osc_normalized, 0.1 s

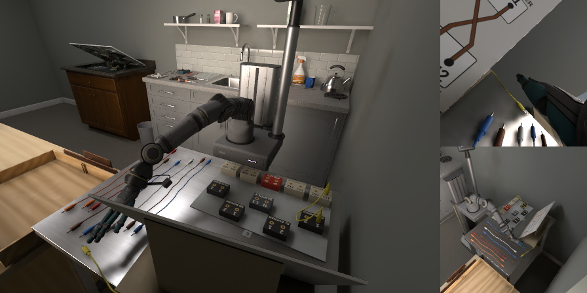R 759 -50 130, 27 0 -96, 96 0 27, 24, tips 46 87 63, 23 120 81, 3 127 89. Base. Camera 1003 372 621, -78 -40 -49, -47 88 1

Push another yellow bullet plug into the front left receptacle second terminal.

[0.028, 0.004, -0.056, 0.000, 0.000, 0.000, 0.41, 0.000, 0.000, 0.000, 0.000, 0.000, 0.000, 0.000, 0.000, 0.000, 0.000, 0.000, 0.000]
